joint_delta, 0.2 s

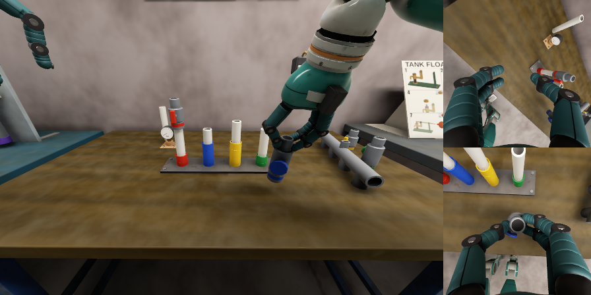R joints 67 49 -46 122 -128 99 -22, 478 -131 147, 42 3 -91, 9 -100 1, 17, tips 0 -19 144, 12 16 146, -12 15 146. L joints 73 92 -40 126 -94 83 15, 455 311 281, 42 0 -91, 69 -64 32, 45, tips 0 32 146, 12 -30 147, -12 -30 146. Torso joints 463. Base. Head 0 25. Camera 199 0 263, 91 0 -42, 0 -100 0

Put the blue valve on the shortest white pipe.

R573452496445535517460485t500522489i500481492m500483492 L500500500500500500500501t500500500i500500500m500500500
